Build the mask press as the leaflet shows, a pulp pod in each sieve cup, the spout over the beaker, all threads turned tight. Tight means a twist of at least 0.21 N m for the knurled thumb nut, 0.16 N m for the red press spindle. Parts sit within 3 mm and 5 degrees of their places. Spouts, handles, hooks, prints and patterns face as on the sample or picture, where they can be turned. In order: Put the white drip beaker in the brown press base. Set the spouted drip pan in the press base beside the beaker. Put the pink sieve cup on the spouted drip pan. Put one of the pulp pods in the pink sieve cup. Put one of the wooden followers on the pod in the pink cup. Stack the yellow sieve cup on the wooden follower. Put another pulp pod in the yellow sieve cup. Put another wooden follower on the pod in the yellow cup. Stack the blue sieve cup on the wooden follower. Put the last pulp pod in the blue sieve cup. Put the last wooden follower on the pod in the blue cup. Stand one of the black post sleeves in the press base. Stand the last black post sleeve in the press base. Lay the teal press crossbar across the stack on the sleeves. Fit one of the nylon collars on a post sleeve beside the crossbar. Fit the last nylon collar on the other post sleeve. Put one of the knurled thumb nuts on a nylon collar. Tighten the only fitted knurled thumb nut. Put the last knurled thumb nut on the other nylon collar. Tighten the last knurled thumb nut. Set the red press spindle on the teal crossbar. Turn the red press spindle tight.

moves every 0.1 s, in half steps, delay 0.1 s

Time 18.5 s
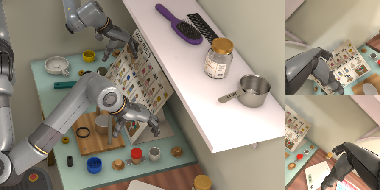C543 R511749474500600500595500533096t517487622i529606624m506607625r482607621e422753436 L498754571501600500406501467096t517513622i529394623m506393625r482393621e433720644

hold
B496500500
B486500500
B472500500
B459500500
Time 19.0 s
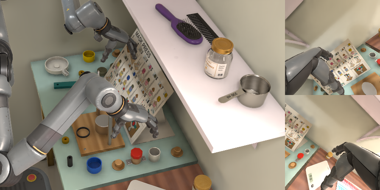C543 R509750474500600499595500533096t517487622i529606623m506607625r482607621e420753435 L496754571500600500406500467096t517513622i529394623m506393625r482393621e431720644

B449500499
B442500499
B438500499
B438500500
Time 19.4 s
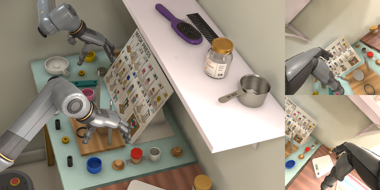C543 R486749465500600500595500532096t517487622i529606623m506607625r482607621e400753428 L473753562501600500406501467096t517513622i529394623m506393625r482393621e412720637

B441500500
B447500500
B456500500
B469500500
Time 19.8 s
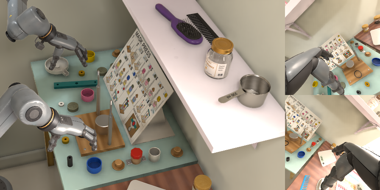C543 R463749457501600500595500532096t517487622i529606623m506607625r482607621e376753420 L450753554501600500405501467096t517513622i529394623m506393625r482393621e388720628

B483500500
B494500497
B500500490
B501500477
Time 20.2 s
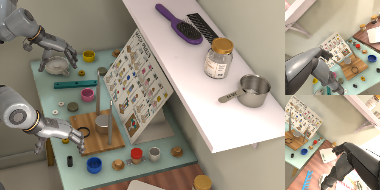C543 R457749455500600500595500532096t517487622i529606623m506607625r482607621e368753417 L444753551501600500405501468096t517513622i529394623m506393625r482393621e380720625

R499500497 B501500463
R494498493 L496496494 B500500451
L496498492 B500500442
R499500498 B500500435
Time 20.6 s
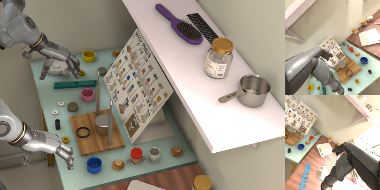C543 R450749442500600499597500523096t517487622i529606623m506607625r482607621e358753413 L447753540501600500403501477096t517513622i529394623m506393625r482393621e389720619

R500500500 B500500428
B500500424
L498498500 B500500421
R496500498 B500500421
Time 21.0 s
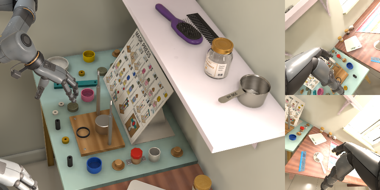C543 R427749413500600500600500500096t517487622i529606623m506607625r482607621e334753407 L447754509500600500400500500096t517513622i529394623m506393625r482393621e407720602

B500500423
L500500500 B500500428
B500500434
B500500442
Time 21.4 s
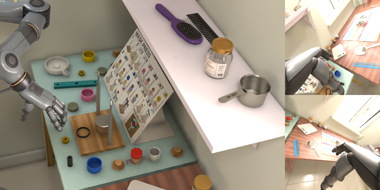C543 R400749391500600500597500478096t517487622i529606623m506607625r482607621e307753407 L440754480501600500402501522096t517513622i529394623m506393625r482393621e422720580

R500498502 B500500452
R502498501 L500500502 B500500464
L501500504 B500500476
R503500503 B500500489
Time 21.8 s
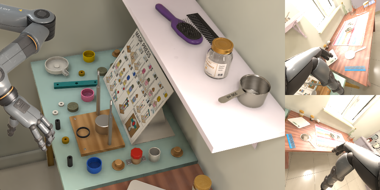C543 R381749382500600500594500465096t517487622i529606623m506607625r482607621e289753409 L433754464501600500406501535096t517513622i529394623m506393625r482393621e430720563

R504500505 L504500505 B502500502
R503500503 B507500515
L503500501 B514500528
R508500500 L504502501 B520501541
